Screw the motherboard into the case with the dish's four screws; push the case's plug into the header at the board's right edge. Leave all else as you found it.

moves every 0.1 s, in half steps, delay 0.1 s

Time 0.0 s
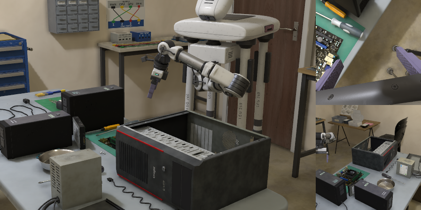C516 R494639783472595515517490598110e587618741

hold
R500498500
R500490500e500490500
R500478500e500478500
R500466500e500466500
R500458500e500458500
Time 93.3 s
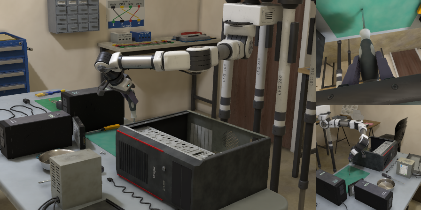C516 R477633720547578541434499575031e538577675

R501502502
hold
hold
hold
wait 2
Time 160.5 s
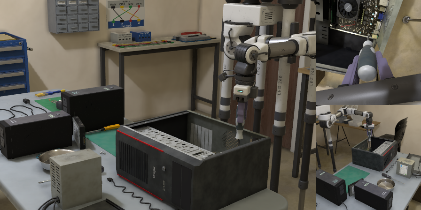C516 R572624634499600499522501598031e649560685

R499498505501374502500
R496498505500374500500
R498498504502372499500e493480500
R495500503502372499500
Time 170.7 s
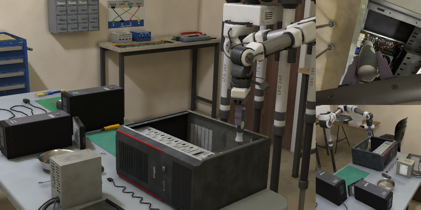C516 R571627635501600500454501411031e644549684

R505508504500628500500
R506508503500628500500
R506508503500628500500
R505508501499628498500
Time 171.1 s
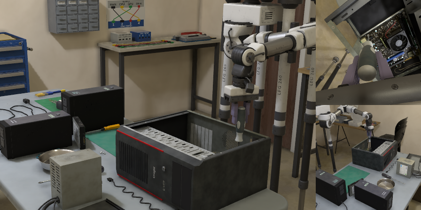C516 R571627635500600499401500488031e647555685

R507508500499628498500
R508508498501628497500
R508508498501628497500
R505508497499628498500
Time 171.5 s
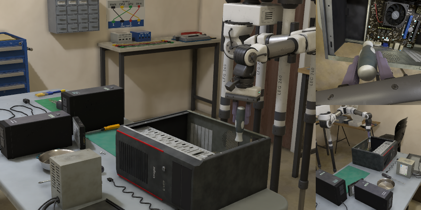C516 R572627635499600499420500560031e649558686

R505508497499628498500
R504508495498628497500
R503508494498628497500
R502508492499628498500
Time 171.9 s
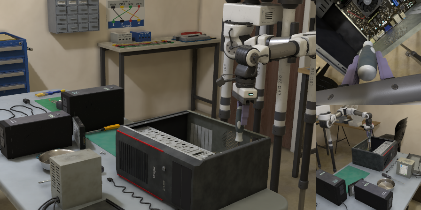C516 R573627635498600500495500600031e650562685

R500508493497628499500
R499508494497628499500
R497508495497628499500
R495508496497628499500
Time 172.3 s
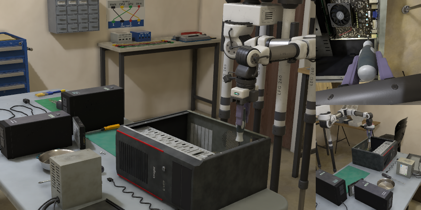C516 R573627634498600502573500569031e649565684

R496506498498628501500
R496506498498628501500
R495506499498628501500
R494506501498628501500
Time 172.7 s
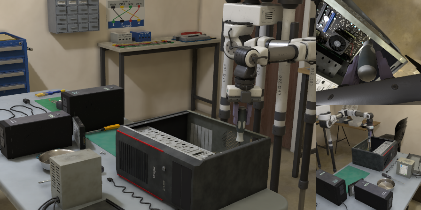C516 R572627633500600502599501489031e648567683

R494506501498620501500
R496506500500580500500
hold
hold
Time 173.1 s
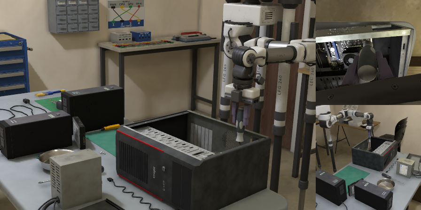C516 R571627633501600502571500429031e647568682

hold
R501500502
R501494502501492502500
R502488499501452502500
R503486498500408500500
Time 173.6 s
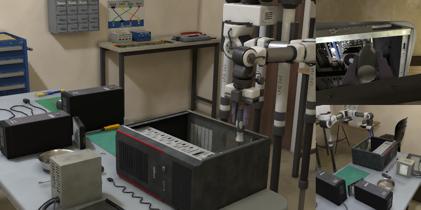C516 R571626633500600502573501432031e647568682

R503490498500380500500
R503496501500376500500
R503498501501374502500e507490508
R504500502501374502500
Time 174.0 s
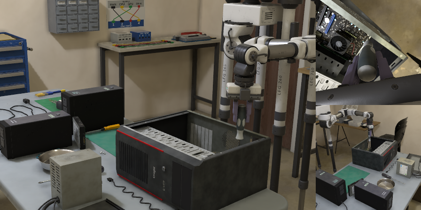C516 R572625633499600501599501516031e648565683

R504500502501374502500
R502498503500374500500
R502498503502374499500e503486505
R502500503500372500500
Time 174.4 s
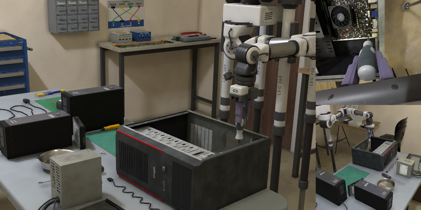C516 R572625634498600500561501579031e649562685

R500500504501372502500
R499498505501374502500
R498498504501374502500
R498500504502374499500
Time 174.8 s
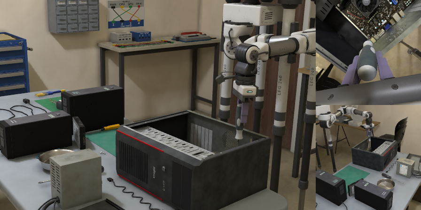C516 R572624635498600499468500595031e649558686

R497500502500374500500
R495498503500374500500e493480500
R495498503500372500500
R495500503501372502500
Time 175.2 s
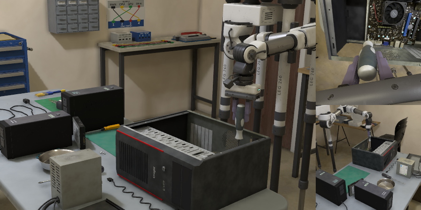C516 R572624635500600499407501537031e647553686

R496500500500374500500
R496498500500374500500
R495498499500374500500
R494498497501372502500e494502494
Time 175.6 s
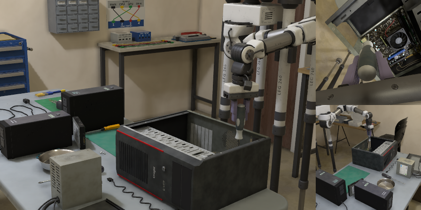C516 R571624635501600499407501463031e645549685

R495498496501372502500e498514492
R498500497501374502500
R498498497502374499500
R498498497502382499500
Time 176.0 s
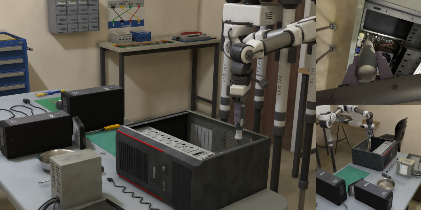C516 R570624635501600501479501402031e643547685

R498498497500422500500
R502500499500466500500
R500500500
hold
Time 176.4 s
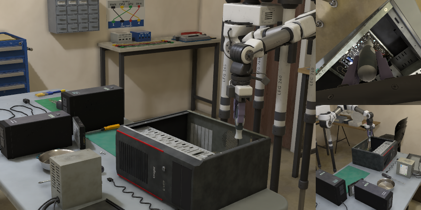C516 R570624634501600501514501401031e642544685

hold
hold
R503504501
R507508500
R506510499
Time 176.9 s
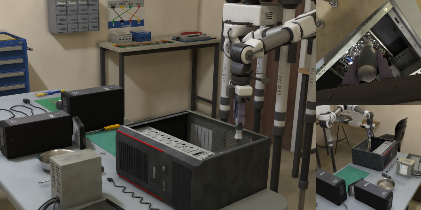C516 R570625634501600501514501401031e642544685

R502510499
R500510500
R501512502499508498500
R501508502499548498500
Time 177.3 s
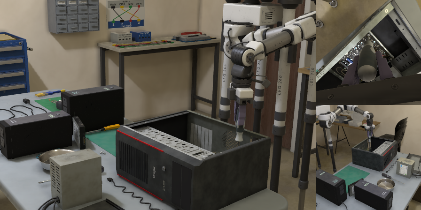C516 R571627634501600501514501401031e642545685

R502508503499592498500e512528497
R502508503500620500500
R503508505500626500500
R505508504500628500500
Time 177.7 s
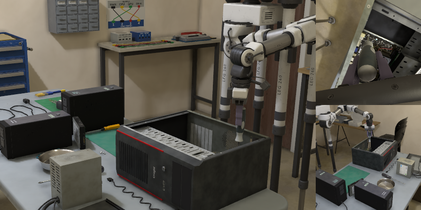C516 R571627635502600500464501407031e644549684

R505508504500628500500
R506508503500628500500
R506508503499628498500
R507508500499628498500
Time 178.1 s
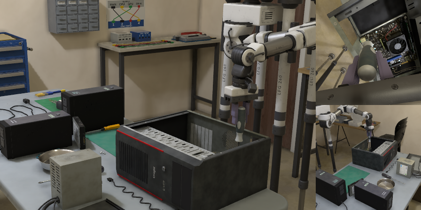C516 R571627635500600499405500467031e647553685

R507508500499628498500
R508508498499628498500
R505508497499628498500
R505508497498628497500
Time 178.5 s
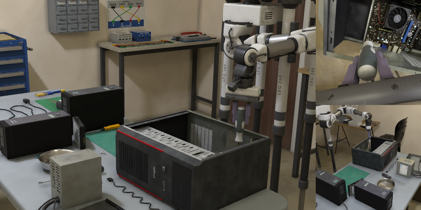C516 R572627635498600498414499551031e649558686

R504508495498628497500
R504508495498628497500
R503508494498628497500
R503508494497628499500
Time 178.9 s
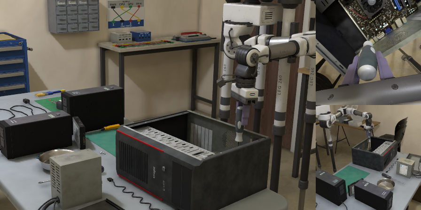C516 R573627635498600500484500599031e650562685

R500508493497628499500
R499508494497628499500
R497508495497628499500
R497506495497628499500
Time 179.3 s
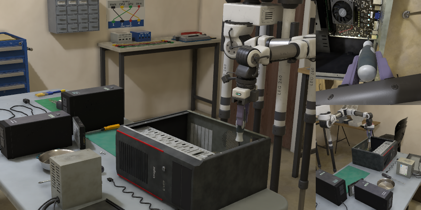C516 R573627634498600502573500569031e649565684

R495506496497628499500
R495506496498628501500
R495506499498628501500
R496506500498628501500
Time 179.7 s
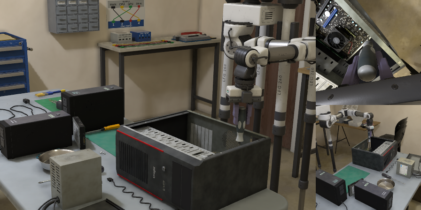C516 R572627633500600503600500500031e648567683

R494506501498620501500
R497506502498580501500
R498506501
hold
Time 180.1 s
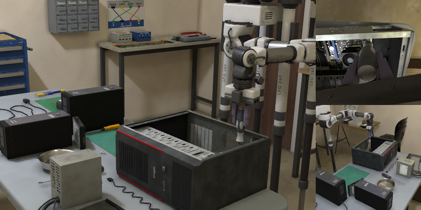C516 R571627634501600502571500430031e647568682

hold
R499500498
R500494500501494502500
R500488500501454502500
